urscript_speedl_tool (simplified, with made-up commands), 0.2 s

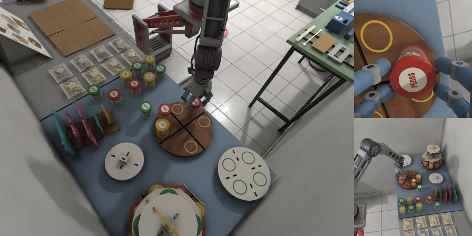R 126 669 461, 0 100 -1, 88 0 48, 53, tips 18 -34 146, 18 35 146, -18 34 146, -18 -33 146. Base. Camera 1543, 6 87 49, 100 -7 0

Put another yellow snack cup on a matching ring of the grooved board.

speedl(in_tool([0.007, -0.002, -0.104, 0.00, 0.00, 0.00]), a=5)
rq_move(147)
set_thumb([0.000, 0.000, 0.000])
set_index([0.000, 0.000, 0.000])
set_middle([0.000, 0.000, 0.000])
set_ring([0.000, 0.000, 0.000])
set_base([0.000, 0.000, 0.00])
